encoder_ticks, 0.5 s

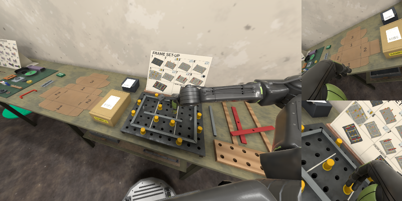R joints 100 55 -110 128 49 -76 93, 450 -208 945, 1 0 -100, 98 -20 1, 25, tips 15 27 124, 24 67 125, 6 67 125, -10 40 66, -21 39 60. L joints 74 107 -34 120 104 -86 20, 302 431 1179, 0 0 -100, -100 0 0, 96, tips 15 12 123, 21 -106 124, 4 -106 125, -13 -107 122, -28 -104 102. Torso joints 418. Base. Head -10 45. Camera 101 -14 1389, 70 -12 -71, -18 -98 0
3186,2674,801,3504,2604,1183,3103,25,15,27,124,24,67,125,6,67,125,-10,40,66,-21,39,60,2886,3271,1661,3416,3230,1065,2271,96,15,12,123,21,-106,124,4,-106,125,-13,-107,122,-28,-104,102,418,0,0,2048,1933,2559

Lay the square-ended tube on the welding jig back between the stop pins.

3115,2476,823,3418,2619,1030,3346,25,15,27,124,24,67,125,6,67,125,-10,40,66,-21,39,59,2886,3271,1662,3417,3231,1065,2273,96,15,12,123,21,-106,124,4,-106,125,-13,-107,122,-28,-104,102,418,0,0,2048,1934,2559
